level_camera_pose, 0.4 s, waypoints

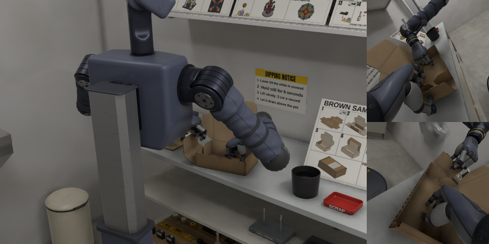R 171 861 1773, -1 100 2, -87 -2 48, 7, tips 16 32 123, 15 65 125, 7 44 74, -10 40 66, -21 39 60. L 13 799 1862, 19 98 -8, -89 20 40, 31, tips 16 -15 107, 16 -78 108, 6 -44 74, -10 -40 66, -22 -39 60. Base. Camera 878, -2 36 93, 100 4 0
R543715693499600502413498548007t500500500i500500500m500500500r500500500l500500500 L503700715519598492411520540031t500500500i500500500m500500500r500500500l500500500 B500500500

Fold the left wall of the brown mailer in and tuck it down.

R543719693500600500412500548026t499488502i498515502 L507697714519598491411520540030t499500500
